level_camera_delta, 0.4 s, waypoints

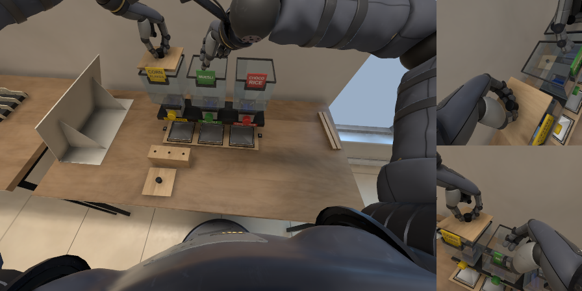R -36 254 425, -42 89 15, 6 -14 99, 14, tips 15 32 124, 24 61 125, 6 61 125, -10 40 66, -21 39 59. L -181 270 506, -1 100 0, -57 0 -82, 16, tips 15 -31 124, 23 -62 125, 6 -62 125, -10 -43 56, -22 -42 51. Base. Camera 1405, 0 85 52, 100 0 0

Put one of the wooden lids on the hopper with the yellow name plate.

R500500500500500500501t500499500i500500500m500500500r500501500l500500500 L500501498499500501485t500489497i499505498m500505497r500500500l501501501 B500500500
